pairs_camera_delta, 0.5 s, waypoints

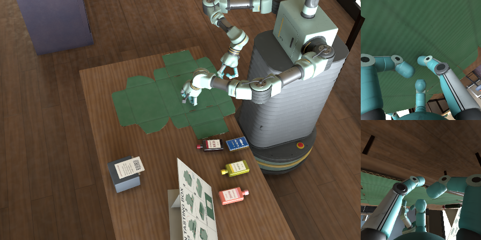R 224 -224 2150, -33 82 47, 40 57 -72, 9, tips 0 0 147, 16 10 108, -16 9 108. L 30 -127 2068, -29 29 91, -96 -12 -27, 10, tips 0 1 147, 17 -10 108, -16 -10 108. Base. Camera 1586, 1 -61 -80

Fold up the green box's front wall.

R: position x=-47 y=-24 z=-57 rotation rx=-0.7 ry=+2.3 rz=-2.4 grip=+1 thumb thumb_x=+0 thumb_y=+1 thumb_z=+1 index index_x=+0 index_y=+0 index_z=+0 middle middle_x=+0 middle_y=+0 middle_z=+0 | L: position x=+2 y=+8 z=+10 rotation rx=-0.1 ry=+0.7 rz=-0.6 grip=+4 thumb thumb_x=+0 thumb_y=+5 thumb_z=+4 index index_x=+0 index_y=+0 index_z=+0 middle middle_x=+0 middle_y=+0 middle_z=+1 | base forward=+0 left=+0 turn_left=+0.0
